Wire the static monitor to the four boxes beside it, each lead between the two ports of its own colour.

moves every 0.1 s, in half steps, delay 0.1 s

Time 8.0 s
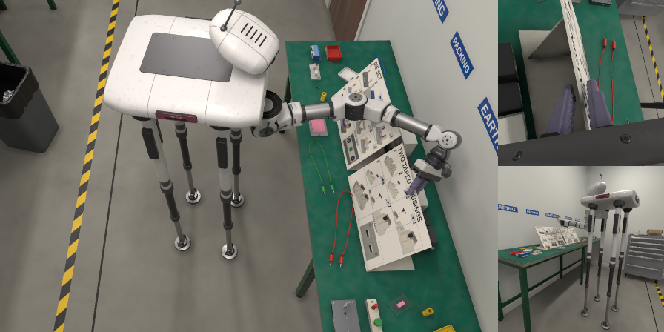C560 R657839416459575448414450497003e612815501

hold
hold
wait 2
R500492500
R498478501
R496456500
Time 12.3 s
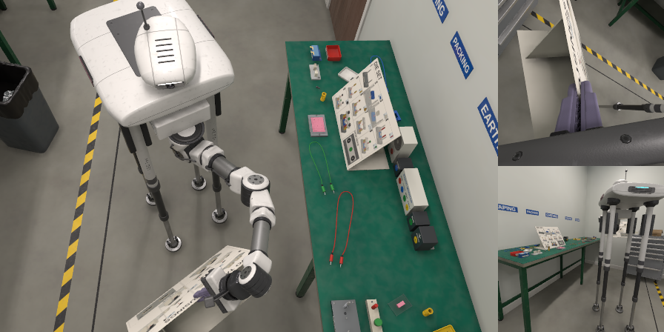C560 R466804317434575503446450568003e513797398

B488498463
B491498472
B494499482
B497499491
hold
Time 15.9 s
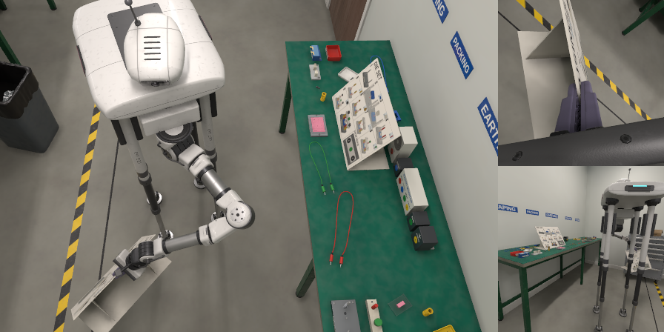C560 R379911365435575486432450553003e501839394

R454600539
R454600539502500500500
R454602539e453594515
R452602539
R454602539
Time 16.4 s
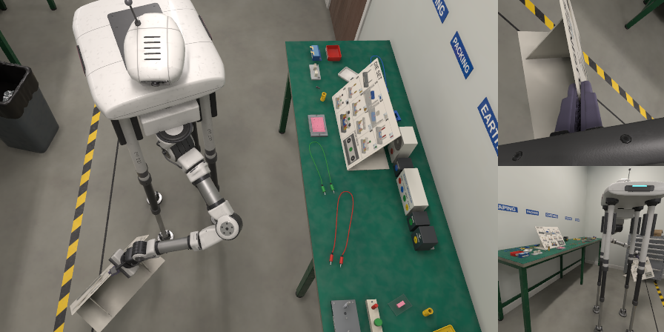C560 R367937375435575486431450553003e491865396

R454602539
R456602537e444574529
R454602537e440566526
R456602535e438562530
R456602535e436560534
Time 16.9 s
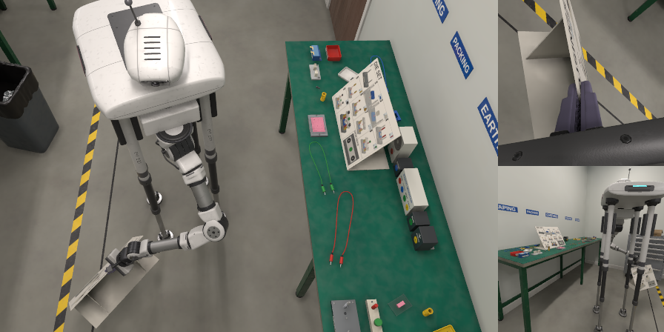C560 R355964384435575486432450553003e477886404

R458602534e435562548
R460604532e433562556
R462606530
R469608524e421546549
R473608520e416534537
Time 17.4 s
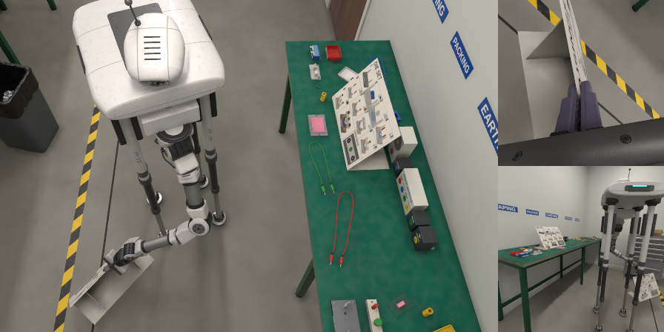C560 R343993394435574487432450553003e456904419

R481598515e416520523
R485584509e419510511
R492560500e436502500
R496538498e452498493
R498516494e476496493
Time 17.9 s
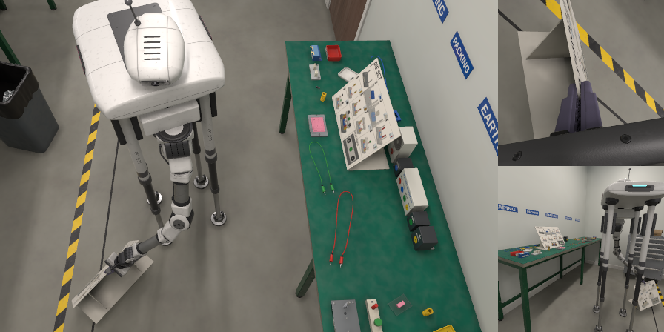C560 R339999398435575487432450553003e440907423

Re490498495
hold
hold
hold
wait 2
R500506500e502510498
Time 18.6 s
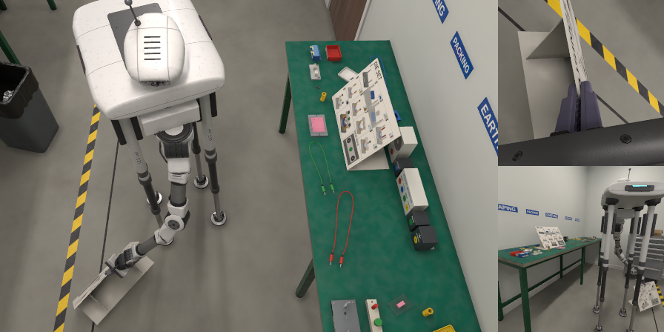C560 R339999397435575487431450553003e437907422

R500522500e502526498
R500542500e496538496
R498554500e488542495
R500554500e488544495
R500548500e496544498
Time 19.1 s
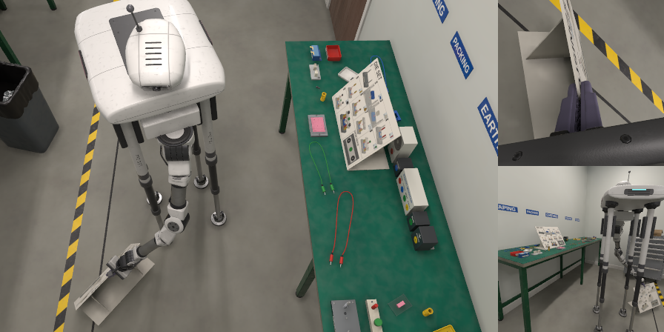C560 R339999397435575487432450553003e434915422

R500542500e504544498
R500538500e508546498
R500528500e520546501
R500512500e514526501
Re506508498
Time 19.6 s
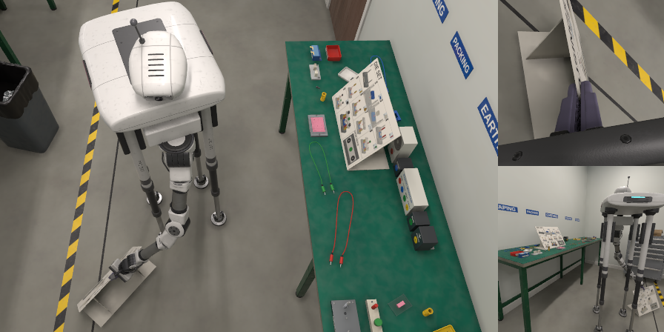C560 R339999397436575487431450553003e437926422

hold
hold
hold
hold
R500500500
R500504500
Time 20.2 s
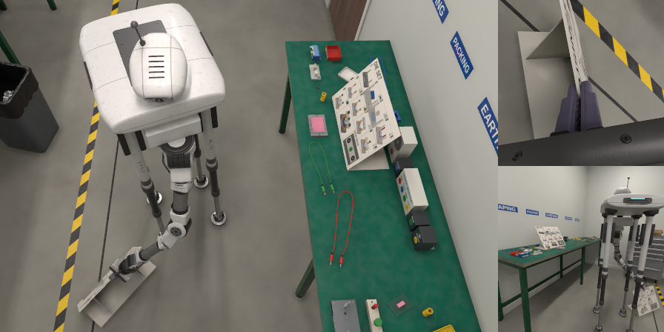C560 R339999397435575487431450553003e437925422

R500506500
R498508500
R500508500
R498508500
R500498500
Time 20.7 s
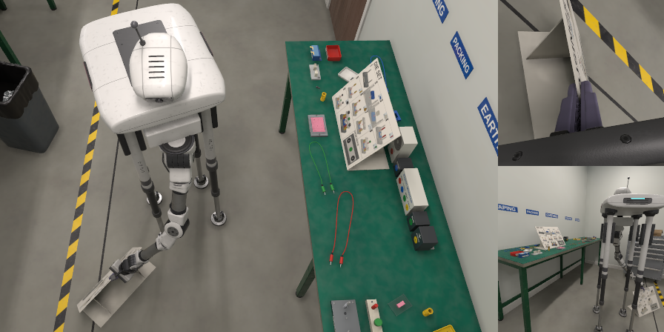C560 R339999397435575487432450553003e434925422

hold
hold
hold
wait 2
R500500500500500500523
hold
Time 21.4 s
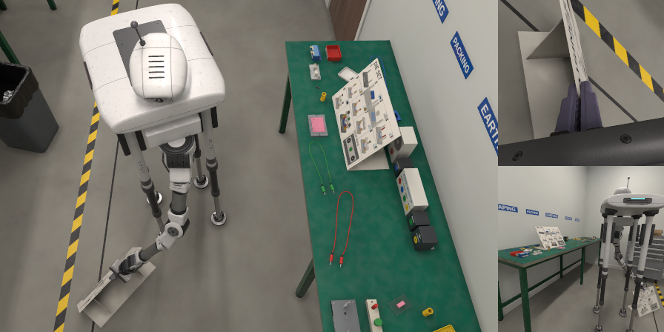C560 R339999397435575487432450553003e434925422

hold
hold
hold
hold
R502500500500500500524
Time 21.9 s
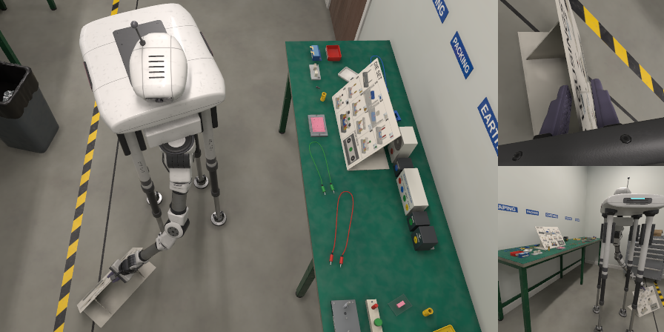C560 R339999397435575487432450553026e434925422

R508494502
R518486505
R532472506502500498500
R542458508e587506513
R542454508e585502513
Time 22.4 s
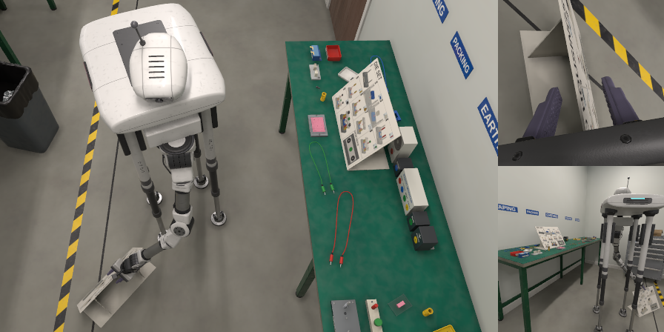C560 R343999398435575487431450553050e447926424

R535464510
R524478505500500500500
hold
hold
hold
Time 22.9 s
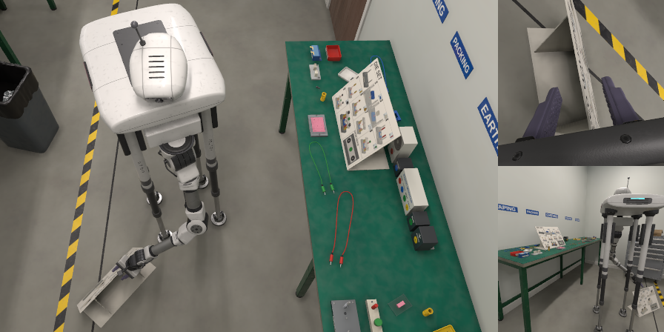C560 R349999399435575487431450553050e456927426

R500488500
R502472498
R508448494
R517428489
R525408485
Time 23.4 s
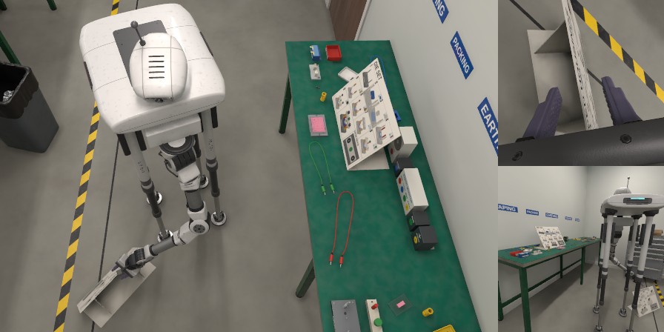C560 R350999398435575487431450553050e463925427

R531398480
R540394474
R544394471500502500500e572450464
R548396471e571442458
R550396467500504502500
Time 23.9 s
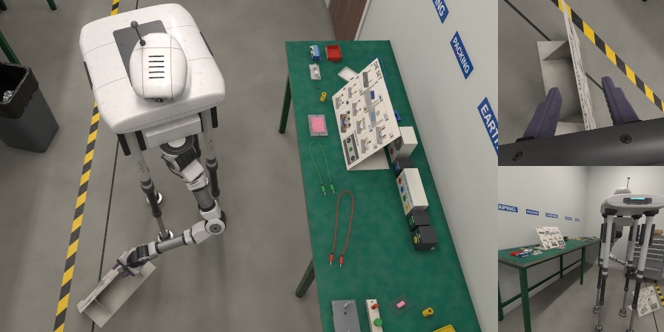C560 R358996393435575487431450553050e478918423

R550398467500504502500
R550398465498506502500
R550400465498506502500
R552400465500506502500
R552400465500506502500e554402463
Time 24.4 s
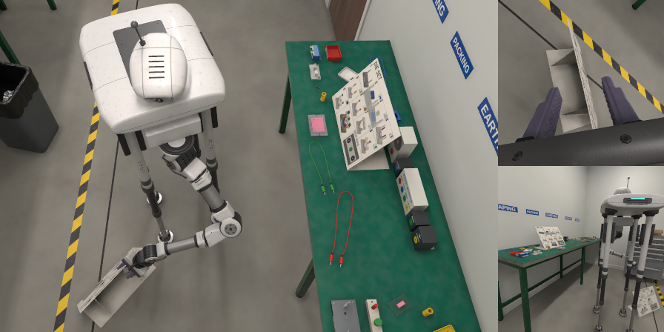C560 R371970384434574488434450556050e494901413

R552398465e552394465
R552398465498506500500e548392473
R552400465498506502500e545392483
R552400463500506502500e543390491
R554400465500506502500e540392500
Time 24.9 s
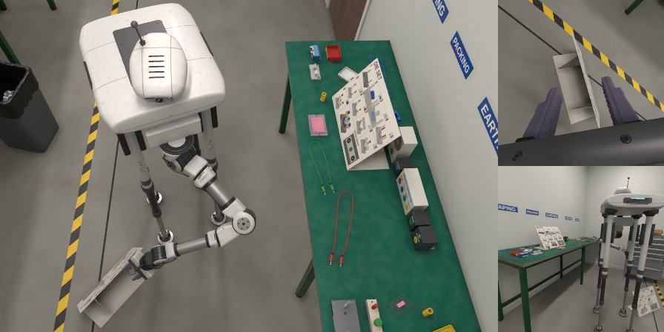C560 R386942375433573491437450560050e510869406

R554400465500506502500
R554400465498506502500
R554400465500506502500
R554400467500506502500
R554402465500506502500
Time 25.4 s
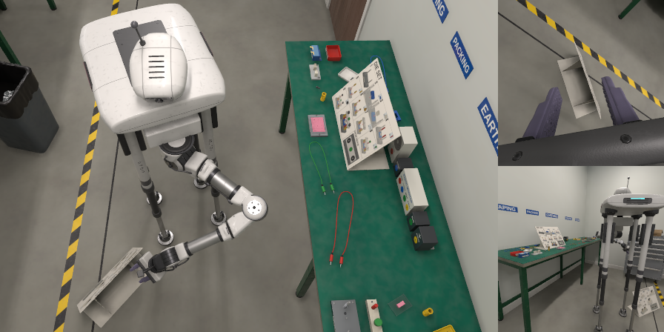C560 R400917366432573494441450563050e518850412

R554402465
R554402465500504502500
R554402465500506502500
R554402465498506502500
R554400465498506502500
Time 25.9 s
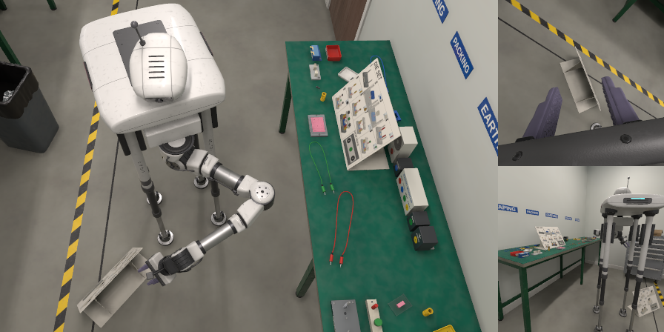C560 R413895358431572496444450566050e522845418

R554400465500506502500
R554402465500506502500
R554402465500506502500
R556402465
R554402465500504502500
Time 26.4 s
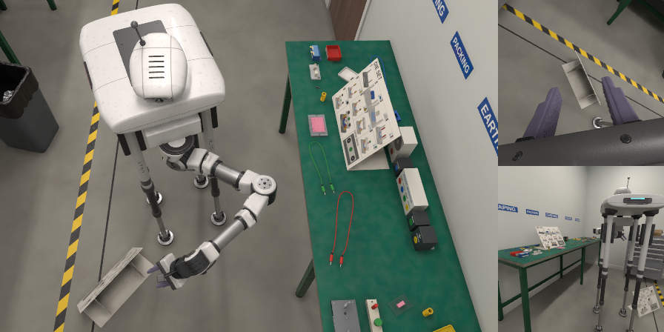C560 R427870349429571499448450570050e523839421

R554402465498506502500
R554402463498506502500
R556402463500506502500
R556404463500506502500
R556404463
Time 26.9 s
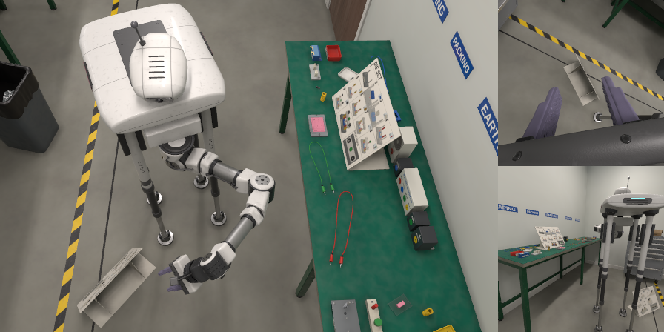C560 R441845339428570501452450572050e520830417

R558406463498504500500
R560410462498504500500
R558422463
R552438465500502500500
R540458474
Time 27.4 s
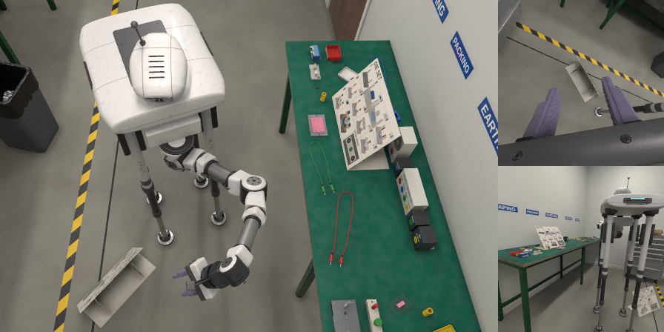C560 R458821329428569503455450574050e510817407

R525476481
R513492491500500500500
R506498496
hold
hold
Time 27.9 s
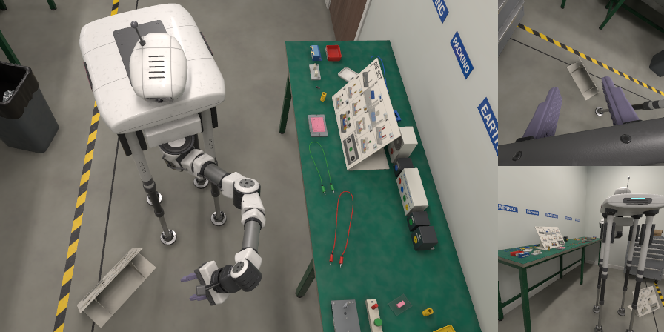C560 R463816326428569504456450574050e507815405

hold
B500501501
B500504506
B499508513
R502500500 B499513521
B498518528
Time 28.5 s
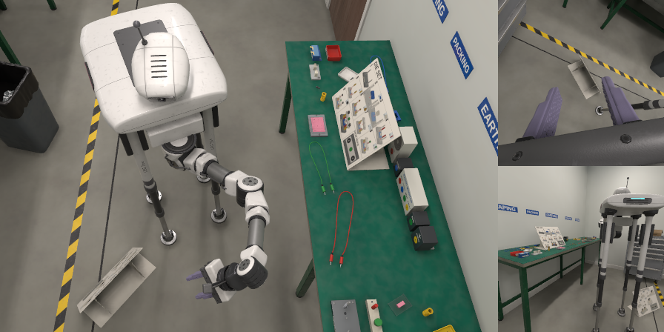C560 R471816328428569502453450573050e513815409

B498522535
B497526541
B497529547
B496533553
B496536558
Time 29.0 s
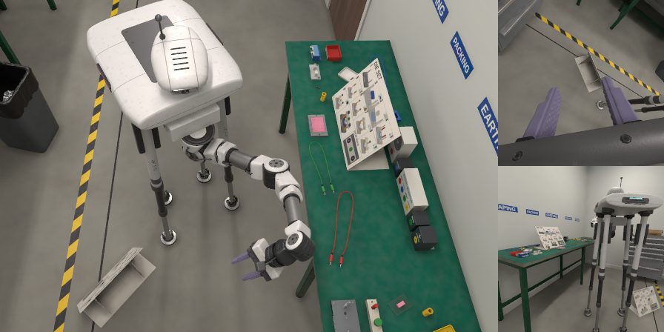C560 R505816342428569492444450566050e533815424

B495539563
B495541567
B494543570
B494545572
B494546574
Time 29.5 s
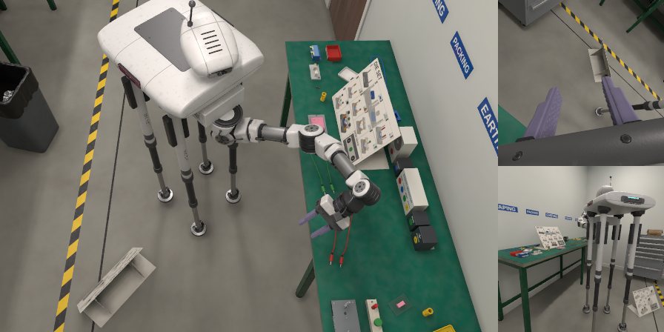C560 R560816377432569476431450552050e567815462

B494547576
B494547576
B494547576
B494547575
B494546574
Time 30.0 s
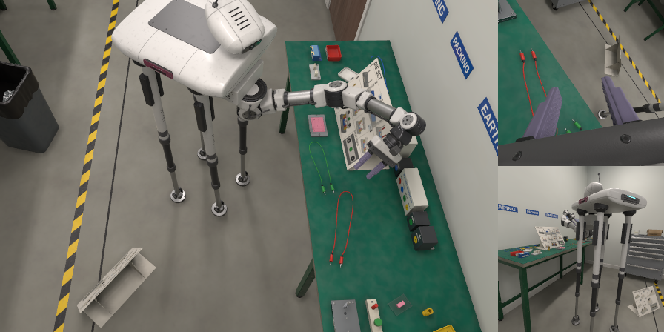C560 R612816432441569459420450532050e596815516

B494544571
B494542568
B495540564
B495537560
B496534555
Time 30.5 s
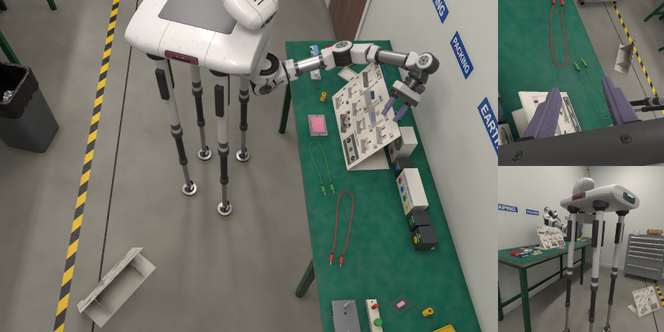C560 R647816497453569445414450510050e611815580

B496530549
B497527543
B498523537
B499519531
B499515524
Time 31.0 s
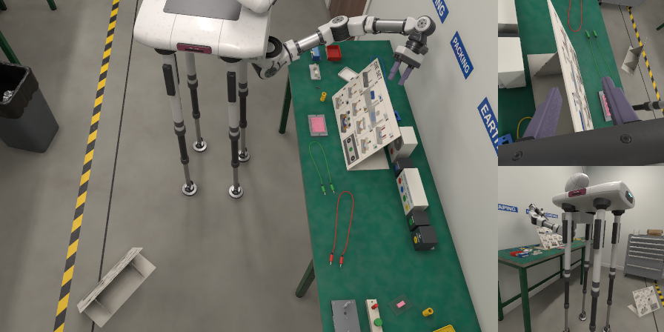C560 R658816535461569439413450498050e611815610

B499510516
B499505508
hold
hold
hold
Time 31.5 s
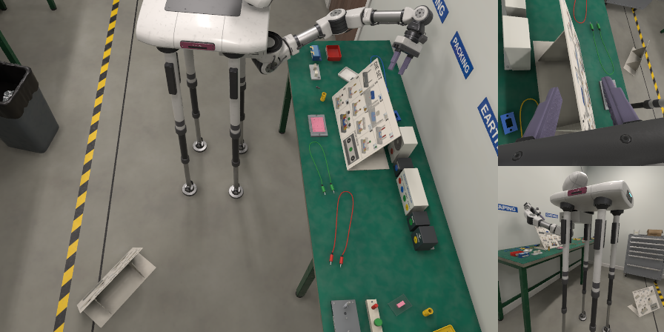C560 R660816546464569438414450495050e610815621

hold
R499512492503502501484
R496526482506504499500
R493550468511508500500
R488566459513508501500
R485572456512508501490
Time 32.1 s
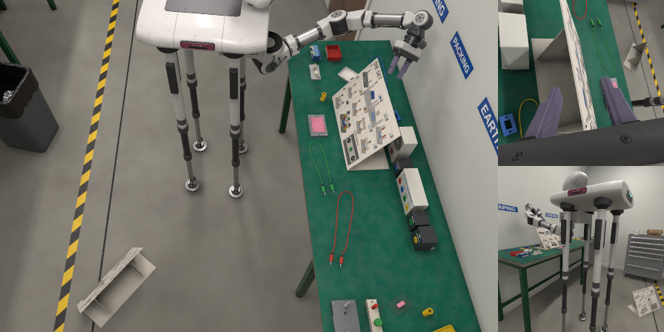C560 R659823541461572443413450496034e612818618

R481564458509506500500
R479554463
R480544470
R484532479
R489522485
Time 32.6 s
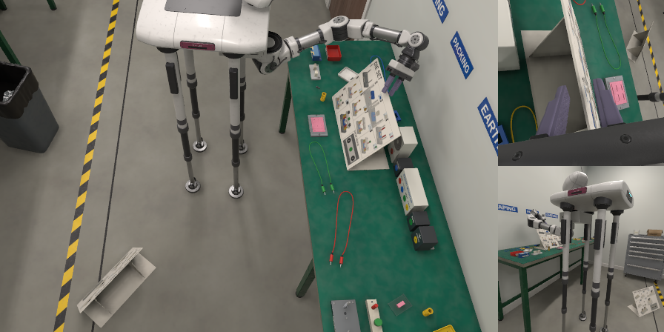C560 R654836532459575448413450496030e613823618

hold
hold
hold
R500500500500500500470
hold
hold
